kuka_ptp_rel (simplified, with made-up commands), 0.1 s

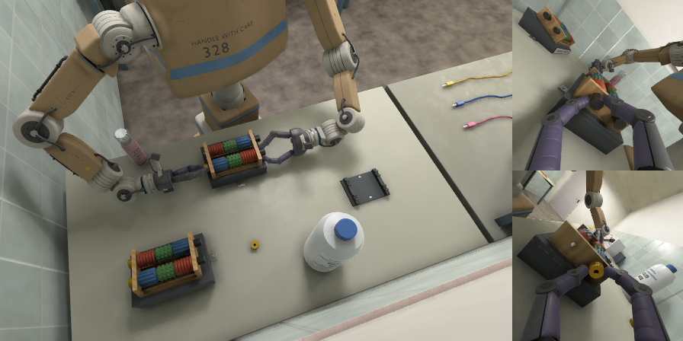R joints 9 70 -65 95 10 59 83, 273 -245 74, 27 96 0, 66 -18 73, 22, tips 0 -22 146, 0 17 147. L joints 44 9 -55 46 -71 43 133, 324 -53 75, -27 -96 1, -66 19 73, 17, tips 0 16 146, 0 -18 146. Torso joints 538. Base. Camera 704 -331 882, -37 24 -90, 55 84 0

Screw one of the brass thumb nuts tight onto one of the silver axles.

R: GRIP(13.6)
R: SET_thumb({thumb_x 0.0, thumb_y 6.7, thumb_z -2.1})
R: SET_index({index_x 0.0, index_y -7.9, index_z -2.7})
L: GRIP(1.8)
